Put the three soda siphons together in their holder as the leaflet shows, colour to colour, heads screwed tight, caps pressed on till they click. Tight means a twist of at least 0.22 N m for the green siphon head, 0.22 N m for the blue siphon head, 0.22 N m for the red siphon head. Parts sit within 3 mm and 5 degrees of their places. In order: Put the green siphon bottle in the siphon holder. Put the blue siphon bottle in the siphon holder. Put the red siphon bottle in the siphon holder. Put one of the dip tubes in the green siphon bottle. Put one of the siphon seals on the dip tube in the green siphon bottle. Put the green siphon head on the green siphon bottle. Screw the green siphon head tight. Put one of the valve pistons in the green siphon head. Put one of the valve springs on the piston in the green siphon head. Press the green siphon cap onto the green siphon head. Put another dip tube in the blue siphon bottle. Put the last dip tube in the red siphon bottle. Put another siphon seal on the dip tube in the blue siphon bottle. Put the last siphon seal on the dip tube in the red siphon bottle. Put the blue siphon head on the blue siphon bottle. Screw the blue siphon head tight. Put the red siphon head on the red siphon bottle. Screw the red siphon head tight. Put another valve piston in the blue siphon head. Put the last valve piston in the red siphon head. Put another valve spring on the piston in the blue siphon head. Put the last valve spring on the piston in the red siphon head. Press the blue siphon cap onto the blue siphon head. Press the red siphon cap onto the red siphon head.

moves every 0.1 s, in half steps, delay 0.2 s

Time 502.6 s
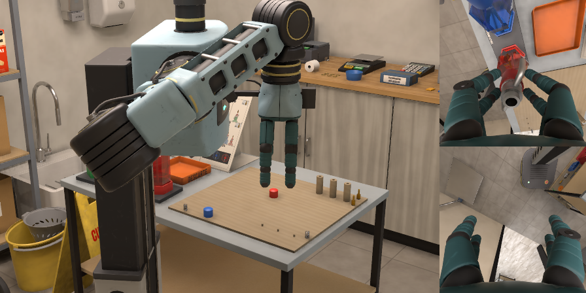C519 R522588480500600500511500599111t519434631i519566631m481566631r481434631e465568443 L445655729500600500579500562036t519526631i519474631m481474631r481526631e455615655

hold
Lt500495500i500504500m500504500r500496500
hold
Li500504500m500504500
Lt500496500i500504500m500504500r500496500
Lt500496500i500504500m500504500
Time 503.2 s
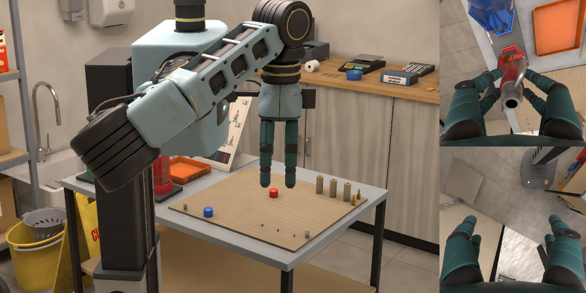C519 R522588480500600500511500599111t519434631i519566631m481566631r481434631e465568443 L445655729500600500579500562029t519522631i519477631m481477631r481523631e455616655

Lt500496500i500504500m500504500r500496500
Lt500496500i500504500m500504500r500496500
Lt500496500i500504500m500504500
Lt500496500i500499500m500499500r500496500
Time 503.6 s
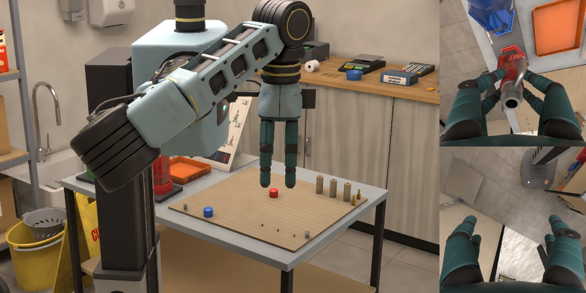C519 R522588479500600500511500599111t519434631i519566631m481566631r481434631e465568443 L445655729500600500579500562021t519518631i519481631m481480631r481519630e455616655

Lt500501500
Lt500499499i500502499m500502499r500499500
Lt500487495i500522492m500521492r500483493
Lt500478489i500535482m500535482r500470484
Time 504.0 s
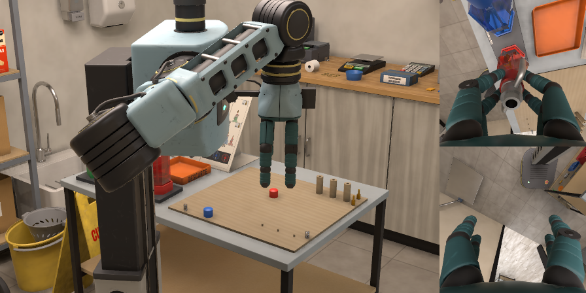C519 R522588480500600500511500599111t519434631i519566631m481566631r481434631e465568443 L446655729500600500579500562020t519516631i519480631m481480631r481517631e455616655

Lt500478489i500534481m500534482r500469482
L502500499500508500500
L502500499500522500500m500530483r500469482
L502502499500552500500i500533480m500532481r500467480
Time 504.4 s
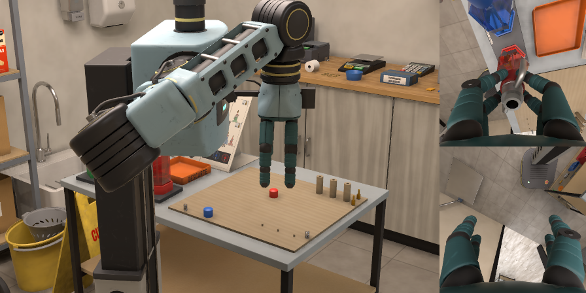C519 R522588480500600500511500599111t519434631i519566631m481566631r481434631e465568443 L445655729500600500579500561010t520512629i519485630m481486630r481515630e455616655

L502502499500588500500t498482491i500531482m500529483r500469482
L501500502500616500500
L501500502500632500500t498479488i500535477m500532479r500466478
L501500502499636498500t498476486i500538473m500536475r500463474
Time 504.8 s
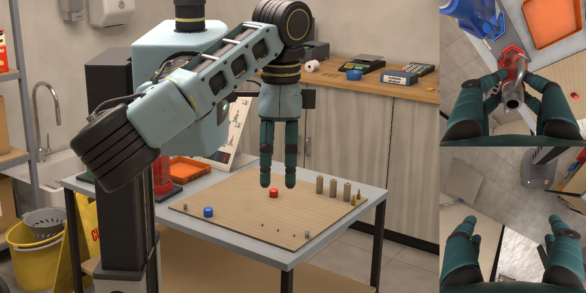C519 R522588479500600500511500599111t519434631i519566631m481566631r481434631e465568443 L445655729500600500597500524010t520512629i519485630m481487630r481514630e452613654

L502502499499638498500t498474484i500541469m500539471r500460470
L502500499499638498500
L502500499501638497500
L503500501501638497500
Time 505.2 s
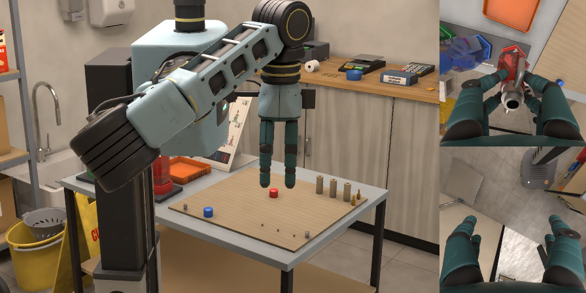C519 R522588479500600500511500599111t519434631i519566631m481566631r481434631e465568443 L445656729500600499585500448009t520511629i519486630m481487629r481513630e447608653

L503500501501638497500e484480497
L502500499500640500500e494490500
L502500499500640500500i501540470m501537472r501461470e500498500
L502500499500640500500e500500500
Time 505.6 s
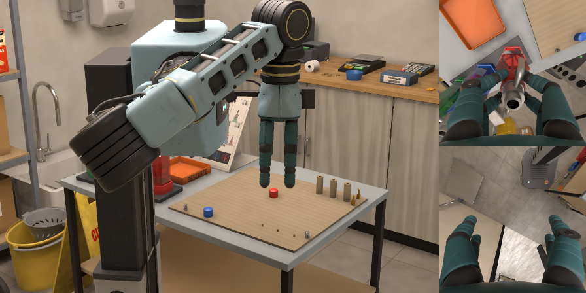C519 R522588479500600500511500599111t519434631i519566631m481566631r481434631e465568443 L445656729500600500523500403009t521511629i519486630m481488629r481513629e444604653

L504500501500638500500e500500500
L504500499500638500500e498500501
L502500499500638500500e501500502
L502500499500638500500e499498503
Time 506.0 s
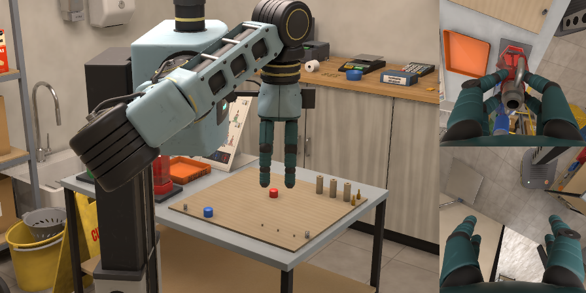C519 R522588480500600500511500599111t519434631i519566631m481566631r481434631e465568443 L445656729500600500454500411009t521511629i519486630m481488629r481513629e444604653

L503500501500638500500e501498502
L503500501500638500500e503502501
L502500499500638500500t497475485i501540470m501537473r501461470e501500502
L502500499500640500500i501540470m501537473r501461470e503504501
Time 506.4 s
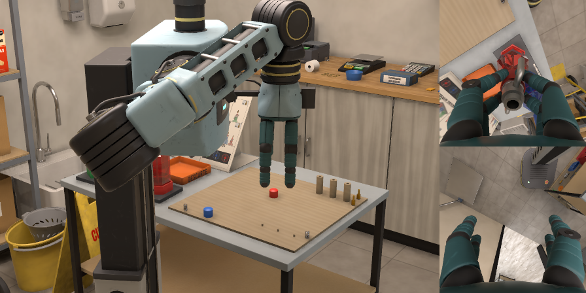C519 R522588480500600500511500599111t519434631i519566631m481566631r481434631e465568443 L445656729500600500402500480009t521511629i519486630m481488629r481513629e444604653

L502500499500640500500i501540470m501537473r501461470
L502500499500640500500i501540470m501537473r501461470e501502502
L502500499501638502500i501540470m502537473r501461470
L503500501500622500500i502540469m502537472r502461469e498496501
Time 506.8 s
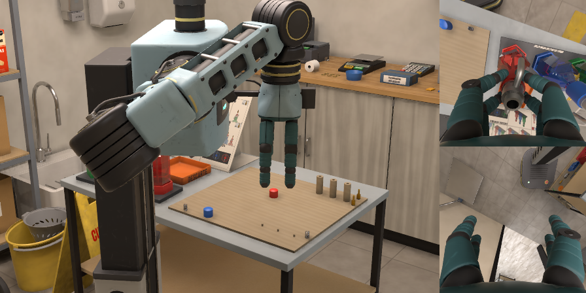C519 R522588479500600500511500599111t519434631i519566631m481566631r481434631e465568443 L445656729501600500417501556009t521511629i519486630m481488629r481513629e443604653

L503500501500596500500i502540469m502537472r502461469
L503500501500562500500i502540469m502537472r502461469
Li502540470m502537473r502461470
Lt497477487i502538473m502535476r502463473
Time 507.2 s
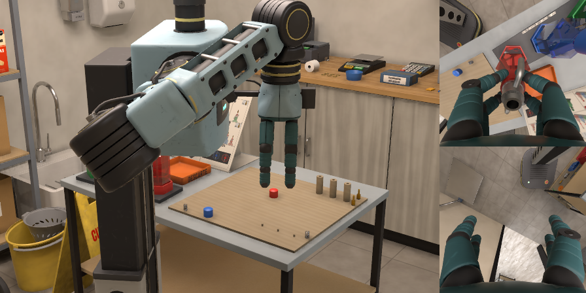C519 R522588479500600500511500599111t519434631i519566631m481566631r481434631e465568443 L445656729501600499460501592009t521511629i519486630m481488629r481513629e443603653

Lt497482491i502532480m502528483r502470480
Lt497483492i502530482m502526485r502471482
Li502531482m503527485r502471482
Lt498487494i502524487m502521489r502477487
Lt499495498i501509497m501508497r501492497
Lt500501500i500499500m500499500r500501500
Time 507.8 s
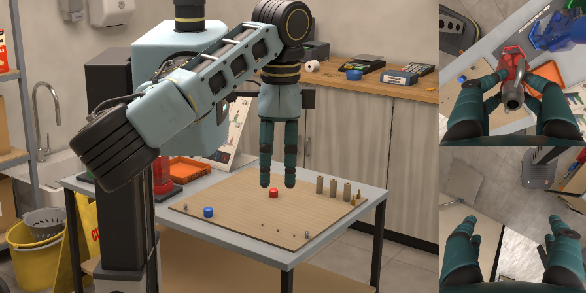C519 R522588479500600500511500599111t519434631i519566631m481566631r481434631e465568443 L445656729500600500468500595012t521512629i519485630m481487630r481514630e442602653

Lt500503500i500497500m500497500r500503500
Lt500504500i500496500m500496500r500504500
Lt499512501i500490500m500489500r500510500
Lt498514501i500489500m500487501r500512501
Lt497513501i500493500r500510501
Lt498504501i500498501m500496501r500504501
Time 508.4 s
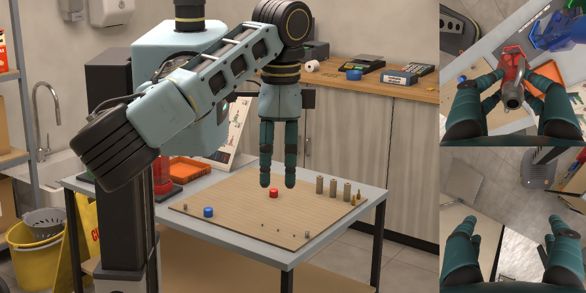C519 R522588479500600500511500599111t519434631i519566631m481566631r481434631e465568443 L445656729500600500468500595031t520523630i519476630m481478630r481523630e442602653

Lt499499501r500500501
hold
Li500501500m500501500r500499500
L500494500
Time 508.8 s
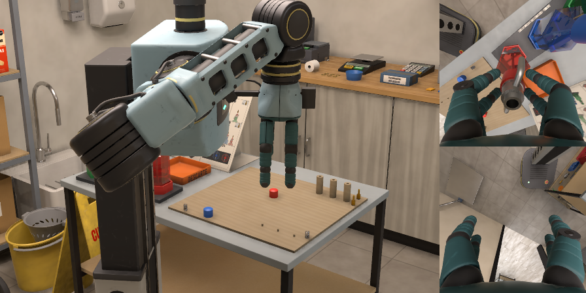C519 R522588479500600500511500599111t519434631i519566631m481566631r481434631e465568443 L445656729500600500468500595037t518527631i519473631m481473631r481526631e442602653

L500472500
L500446500
L502434499
L502438499500498500500
L502458499500486500500
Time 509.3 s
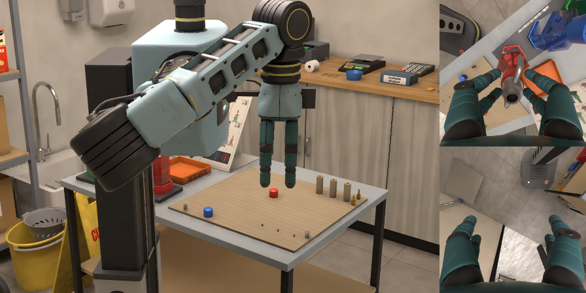C519 R522588480500600500511500599111t519434631i519566631m481566631r481434631e465568443 L445651729500600500468500595036t518526631i519474631m481474631r481526631e441600653

L500478500500466500500
L500494500500432500500
L502500499500402500500
L502500499500380500500e521530505
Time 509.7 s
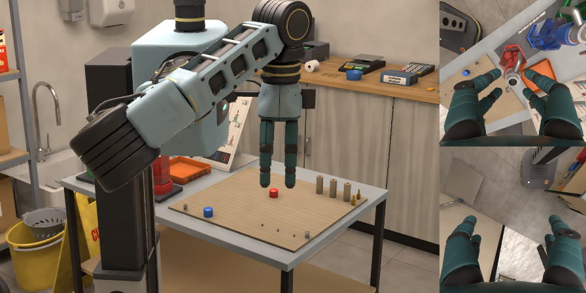C519 R522588479500600500511500599111t519434631i519566631m481566631r481434631e465568443 L445644729500600500458500591036t518526631i519474631m481474631r481526631e441599653

L503500501500372500500
L502500499498370501500
L502500499498370501500
L502500499498370501500
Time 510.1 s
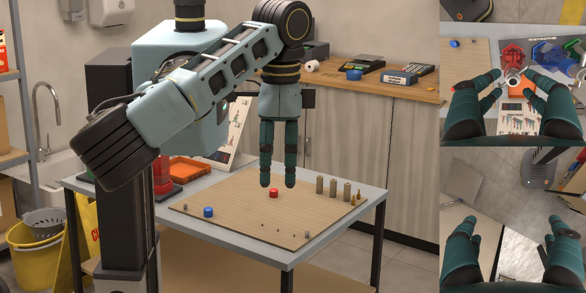C519 R522588479500600500511500599111t519434631i519566631m481566631r481434631e465568443 L445644729500600500411500545036t518526631i519474631m481474631r481526631e444604654

L500500500500370500500
L502500499500370500500e533534510
L502500499500372500500
L503500501500372500500e529526511
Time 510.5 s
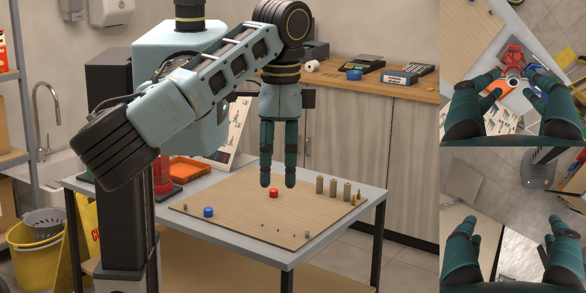C519 R522588480500600500511500599111t519434631i519566631m481566631r481434631e465568443 L445644729500600500404500472036t518526631i519474631m481474631r481526631e448608655

L503500501498370501500e520516508
L502500499498370501500e508506504
L500500500498370501500e500500500
L500500500501370502500e502500499
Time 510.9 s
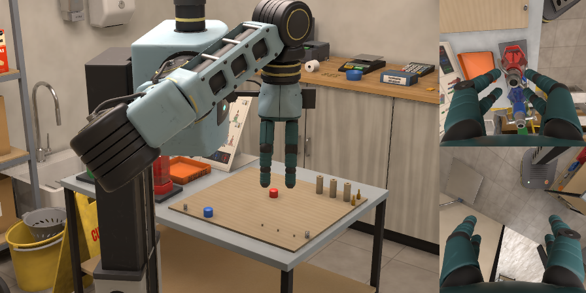C519 R522588480500600500511500599111t519434631i519566631m481566631r481434631e465568443 L445644729501600500448500415036t518526631i519474631m481474631r481526631e452612657

L500500500501374502500e499500498
L502498499501396502500
L502502499500424500500
L502512499500456500500
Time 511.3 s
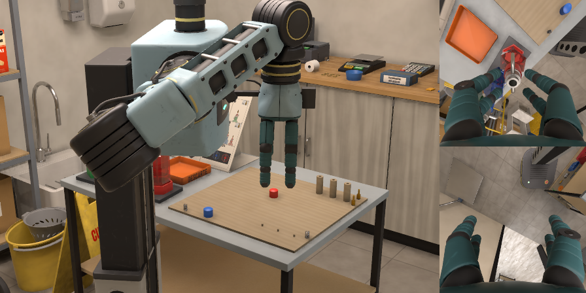C519 R522588480500600500511500599111t519434631i519566631m481566631r481434631e465568443 L445644729500600500519500402036t518526631i519474631m481474631r481526631e452612657

L502528499
L500546500
L500558500
L502552499
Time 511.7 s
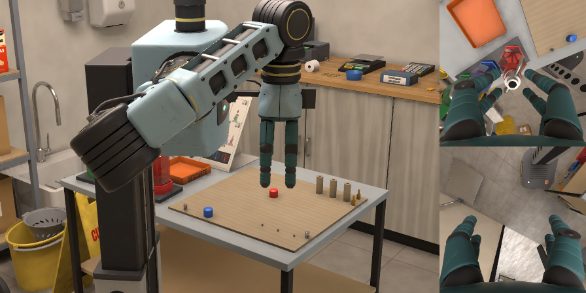C519 R522588480500600500511500599111t519434631i519566631m481566631r481434631e465568443 L445647729500600500544500410036t518526631i519474631m481474631r481526631e454614656

L502540499
hold
hold
hold
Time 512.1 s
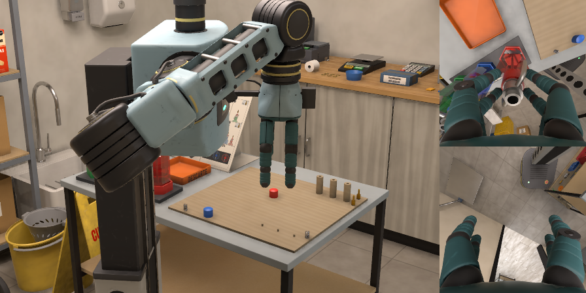C519 R522588480500600500511500599111t519434631i519566631m481566631r481434631e465568443 L445655729500600499544499410036t518526631i519474631m481474631r481526631e455616655

hold
Lt500494500i500505500m500505500r500495500
hold
Lt500494500i500505500r500495500
Lt500494500i500505500m500505500r500495500
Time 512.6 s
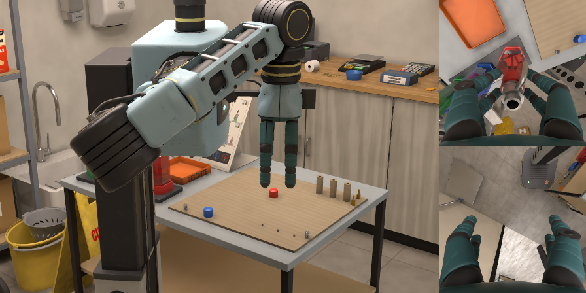C519 R522588480500600500511500599111t519434631i519566631m481566631r481434631e465568443 L445656729500600500544500410031t518523631i519476631m481476631r481524631e455616655

Lt500494500i500505500m500505500r500495500
Lt500494500i500505500r500495500
Lt500494500i500505500m500499500r500495500
Lt500499500i500505500m500499500r500501500
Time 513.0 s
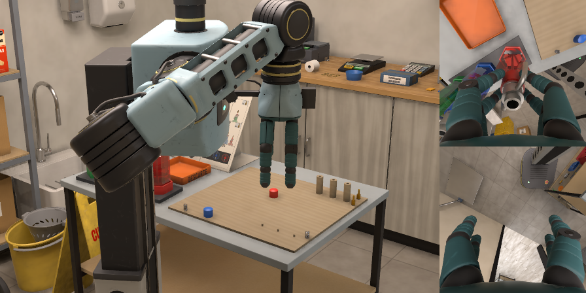C519 R522588480500600500511500599111t519434631i519566631m481566631r481434631e465568443 L445656729500600500544500410018t518516631i519482631m481481631r481519631e455616655

Lt500493497i500509497m500510497r500491497
Lt500482491i500526487m500529487r500474487
L500502500500502500500t500476487i500534480m500536480r500464480
L500502500500516500500r500466480
